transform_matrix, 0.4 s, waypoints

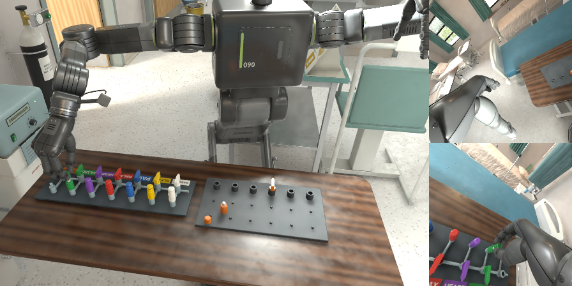R 394 -537 950, 0 0 -100, 90 -44 0, 5, tips 15 36 124, 24 56 125, 6 56 125, -10 43 56, -22 42 51. L 352 267 1226, 0 0 -100, -100 0 0, 96, tips 15 12 123, 21 -106 124, 4 -106 125, -13 -107 122, -28 -104 102. Base. Camera 1052 -239 1476, -82 8 -57, 9 100 0
right matrix: 0.436 0.900 -0.001 0.394 0.900 -0.436 0.002 -0.537 0.001 -0.002 -1.000 0.950; gripper: 0.005; thumb: 0.015 0.036 0.124; index: 0.024 0.056 0.125; middle: 0.006 0.056 0.125; ring: -0.010 0.043 0.056; little: -0.022 0.042 0.051
left matrix: 0.001 -1.000 0.000 0.352 -1.000 -0.001 0.001 0.267 -0.001 0.000 -1.000 1.226; gripper: 0.096; thumb: 0.015 0.012 0.123; index: 0.021 -0.106 0.124; middle: 0.004 -0.106 0.125; ring: -0.013 -0.107 0.122; little: -0.028 -0.104 0.102
base: 0.000 0.000 0.000

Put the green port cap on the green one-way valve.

right matrix: 0.436 0.900 0.000 0.394 0.900 -0.436 0.003 -0.537 0.002 -0.001 -1.000 0.937; gripper: 0.000; thumb: 0.016 0.050 0.119; index: 0.022 0.049 0.123; middle: 0.006 0.050 0.122; ring: -0.010 0.042 0.056; little: -0.021 0.041 0.051
left matrix: 0.001 -1.000 -0.001 0.352 -1.000 -0.001 0.001 0.267 -0.001 0.001 -1.000 1.226
